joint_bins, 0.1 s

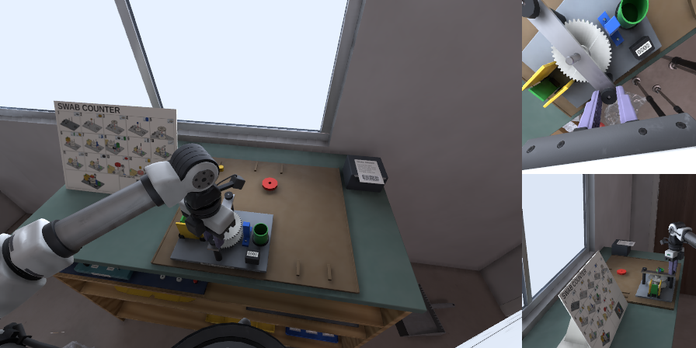R joints -65 91 78 139 80 97 159, 551 -20 119, 0 0 -100, -80 -59 0, 25. Torso joints 619. Base. Head -20 43. Camera 247 -28 596, 68 -25 -69, -34 -94 0

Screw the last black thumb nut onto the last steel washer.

127 131 129 128 127 125 86 90 128 128 128 128 128 128
